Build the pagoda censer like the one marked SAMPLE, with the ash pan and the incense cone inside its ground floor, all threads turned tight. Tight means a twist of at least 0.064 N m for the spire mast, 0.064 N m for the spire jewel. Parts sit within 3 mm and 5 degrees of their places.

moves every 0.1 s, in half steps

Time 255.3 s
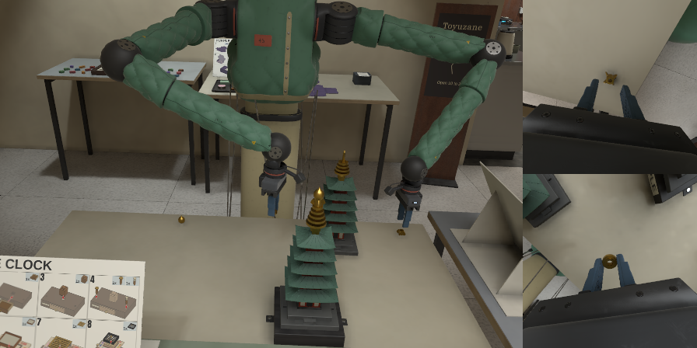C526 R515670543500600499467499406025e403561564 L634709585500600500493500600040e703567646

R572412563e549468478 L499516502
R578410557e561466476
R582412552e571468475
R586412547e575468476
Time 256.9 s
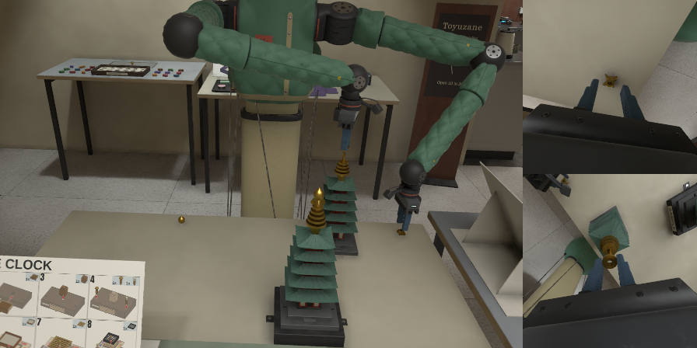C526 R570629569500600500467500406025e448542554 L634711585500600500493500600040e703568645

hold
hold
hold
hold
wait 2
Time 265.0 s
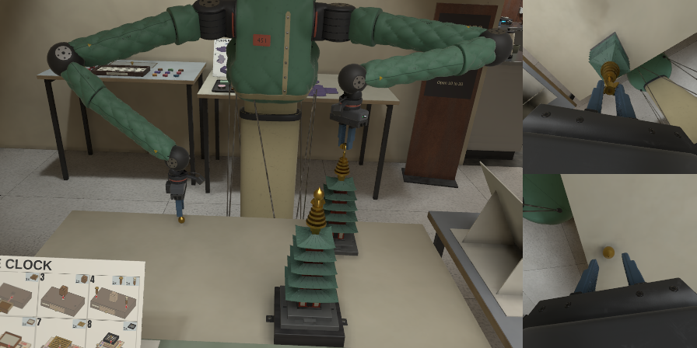C526 R430709598500600500505500400043e336576629 L570628569500600500434500575021e687553610

L502498501
hold
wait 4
R501500503
R501504503 L499500504
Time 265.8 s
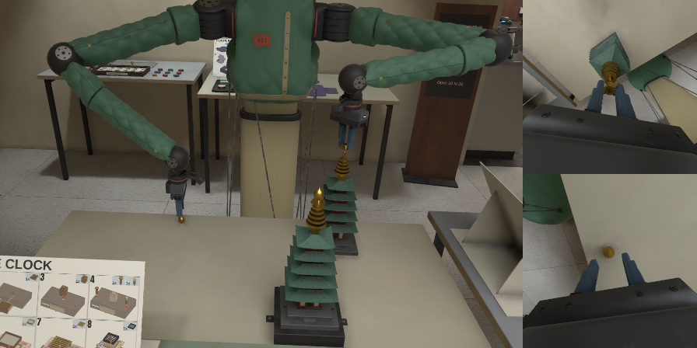C526 R430709598500600500505500400043e336576629 L570628569500600500434500575021e687553610

R501508503 L499504504
R503508503 L501504504
R503508503 L501502503
R501508503 L499502502
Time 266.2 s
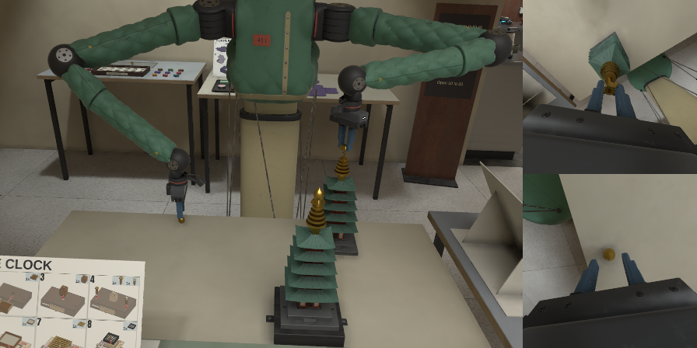C526 R431711598500600500505500400043e337578629 L570629569500600500434500575021e687554610

R501510503 L499504502
R501510503 L501504503
R501508503 L501504503
R499508502 L501504503
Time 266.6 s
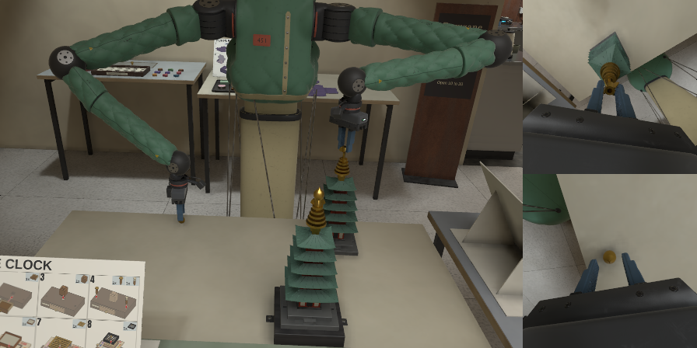C526 R431714598500600500505500400043e337579628 L569631569500600500434500575021e687555609

R499508502 L501504503
R501508503 L499502502
R501508503 L499502502
R499510502 L501502503
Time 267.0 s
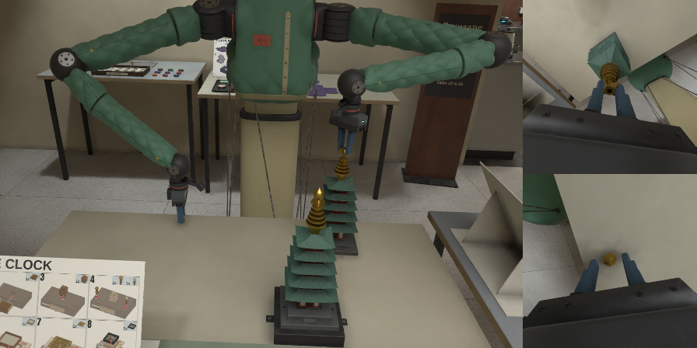C526 R431716598500600500505500400043e338581627 L569632569500600500434500575021e687555609

R499510502 L501504503
R501508503 L499504502
R501506503
L501498503
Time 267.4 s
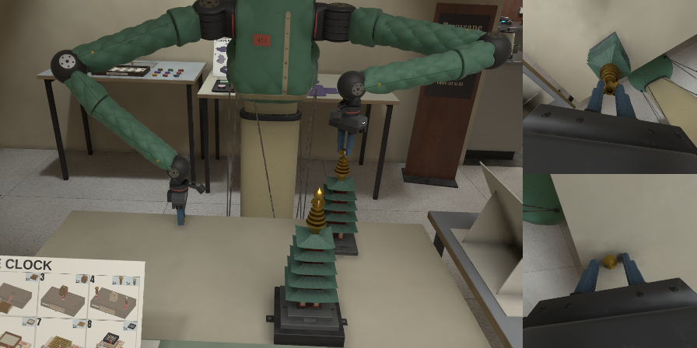C526 R431718598500600500505500400043e339582627 L569633569500600500434500575021e687556609

L501498503
R502496501500498500476
hold
hold
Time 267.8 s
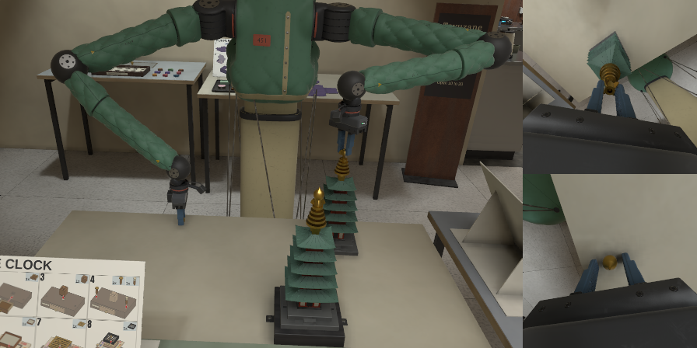C526 R431718598500600500506500400041e339582627 L570633569500600500434500575021e687556609

hold
R499498502
hold
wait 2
R501474503 L501506503
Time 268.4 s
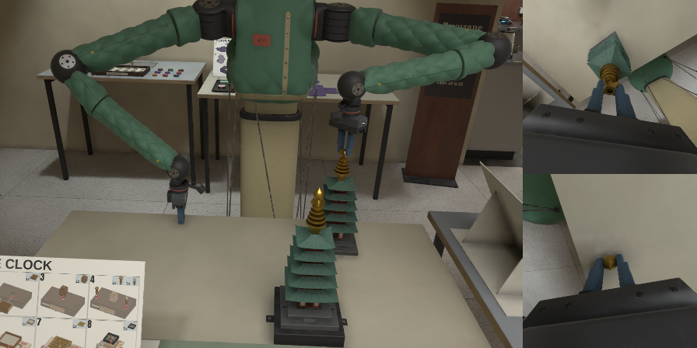C526 R431718598500600500506500400024e339582627 L569633569500600500434500575021e687556609

R504446501e492470498 L501516503
R513430500499494502500 L499512502
R528420497501484503500 L501506503499500502512
R554418490502472501500
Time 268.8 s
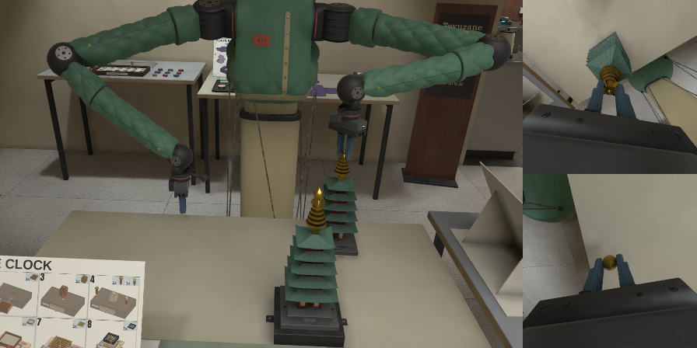C526 R434704598500600500512500401024e337575627 L569636569500600500434500575021e687557610

R576420485500460500500
R590426483500454500500e546478416
R597428481500450500500e559474404
R599428480500446500500e566470400
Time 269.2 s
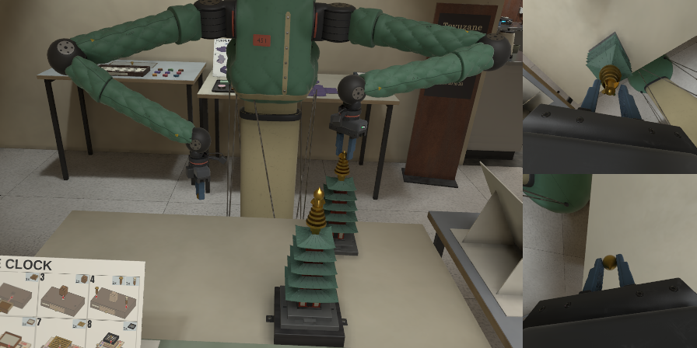C526 R452688594500600500544500410024e345570611 L570636569500600500434500575033e687557610

R600430482502446501500 L499494504
R600432482500448500500 L499472504
R600432482501448498500 L499450502497504503500
R601432480500448500500e594454406 L497436501487514513500
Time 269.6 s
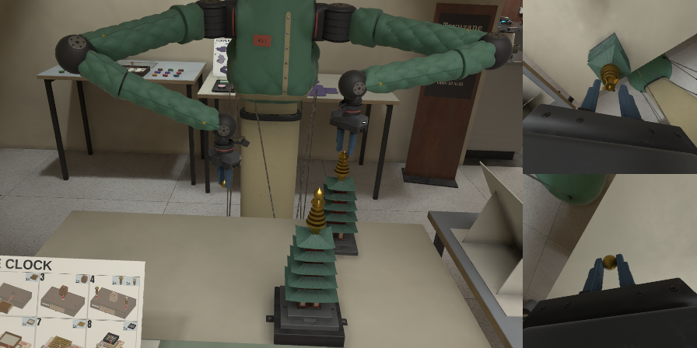C526 R475673589500600500577500436024e362563591 L570631569499600499435500576033e688555611

R599436480500448500500 L500440500482524524540
R602436483500448500500 L513468498481526527540
R602436483500448500500 L521502499482526528540
R601436480501448498500 L524528497484528530540
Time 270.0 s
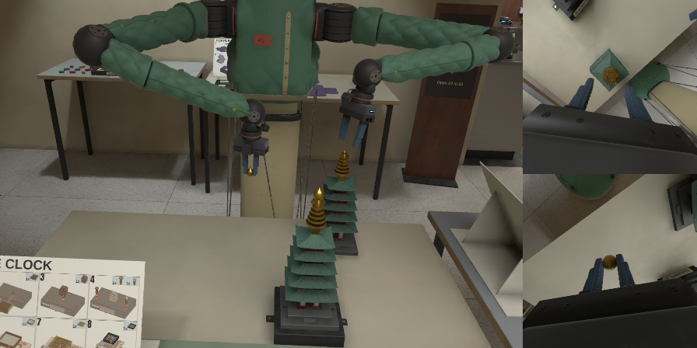C526 R497659585499600500596501470024e384553573 L572625568479597488451500587067e697554627

R602436479501446498500 L524542497484532535540
R597440479500450500500e598450452 L521546499486532537524
R599438480500448500500e602452458 L521548501487532540500e524506569
R597440481500450500500e598460465 L520546502489532539500
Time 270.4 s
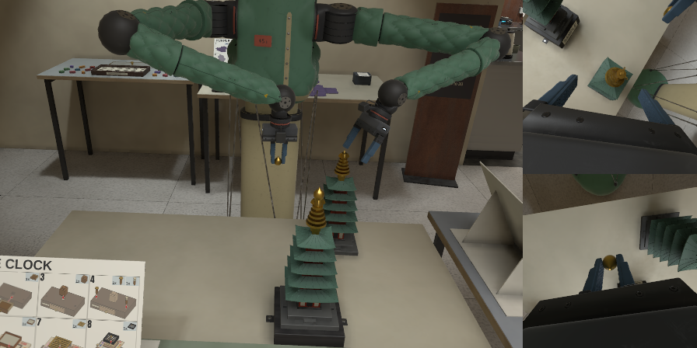C526 R520646580499600500599501511024e406541562 L578635568450586487474499596109e704556646

R590444481501454498500e586470474 L518542504491530535500
R585446484501456498500e583472479 L518542504495528534500
R581448484501456498500 L518538504498526533500
R586448482498456499500 L518536504496524530500
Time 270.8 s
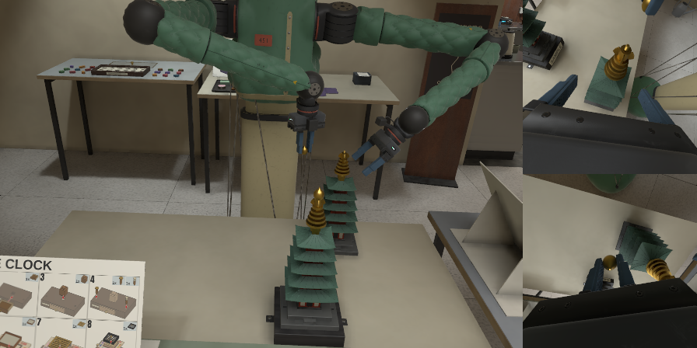C526 R540634575499600501590500545024e424534558 L582644568428569497495499600109e706558651

R595444480498452499500 L515540505498520527500
R600444482501454498500e594486489 L509538505498514518500
R596452483501466498500e591490492 L494532504
R578468486498478499500e580500494 L477528505
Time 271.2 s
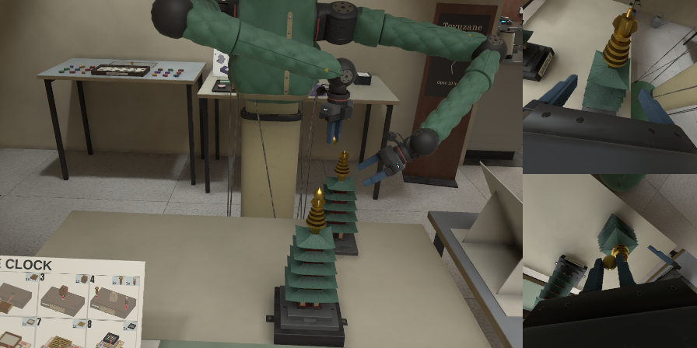C526 R562623571499600501570500571024e443529555 L585653568419558505506500600109e705563649

R549494493498488499500e558514496 L465524505
R524518497e537528495 L461522504
R506528500e518530495 L461520504
R499526502e516528497 L463520505
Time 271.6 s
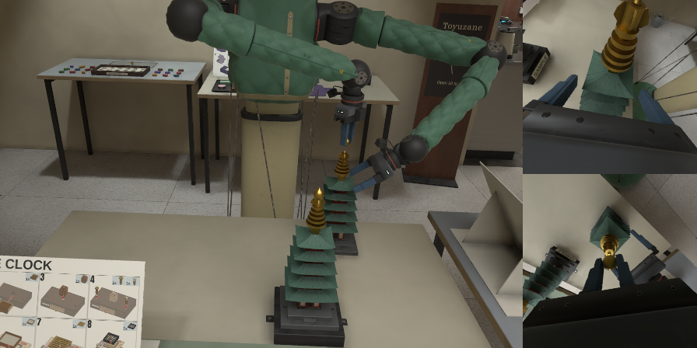C526 R570626569499600500566500575024e451532555 L577659569419558505506501600109e702567643

Re507518498 L469518505
R499500502 L479514506
hold
L495498503500500500500
